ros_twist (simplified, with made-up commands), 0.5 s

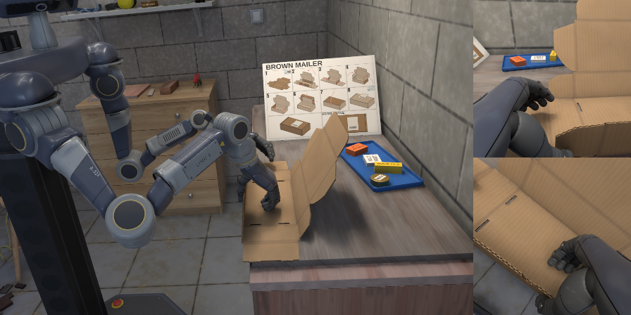R 522 -81 865, -35 13 -93, 93 14 -33, 48, tips 16 16 124, 21 79 125, 4 79 123, -11 81 119, -27 82 109. L 533 124 877, 33 -61 -73, -95 -20 -25, 77, tips 15 -1 124, 21 -93 125, 4 -93 125, -13 -94 122, -28 -95 107. Base. Camera 569 -969 1390, -8 91 -41, 99 5 -9

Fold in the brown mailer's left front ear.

right_twist: {linear: {x: 0.000, y: 0.000, z: 0.000}, angular: {x: 0.00, y: 0.00, z: 0.00}}
right_gripper: {position: 0.059}
right_thumb: {thumb_x: -0.001, thumb_y: -0.021, thumb_z: 0.001}
right_index: {index_x: -0.001, index_y: 0.010, index_z: 0.000}
right_middle: {middle_x: 0.001, middle_y: 0.006, middle_z: 0.000}
right_ring: {ring_x: 0.000, ring_y: 0.000, ring_z: 0.000}
right_little: {little_x: 0.000, little_y: 0.000, little_z: 0.000}
left_twist: {linear: {x: 0.094, y: -0.067, z: 0.022}, angular: {x: -0.23, y: 0.07, z: 0.43}}
left_gripper: {position: 0.078}
left_thumb: {thumb_x: 0.000, thumb_y: 0.000, thumb_z: 0.000}
left_index: {index_x: 0.000, index_y: 0.000, index_z: 0.000}
left_middle: {middle_x: 0.000, middle_y: 0.000, middle_z: 0.000}
left_ring: {ring_x: 0.000, ring_y: 0.000, ring_z: 0.000}
left_little: {little_x: 0.000, little_y: 0.000, little_z: 0.000}
cmd_vel: {linear: {x: 0.000, y: 0.000}, angular: {z: 0.000}}
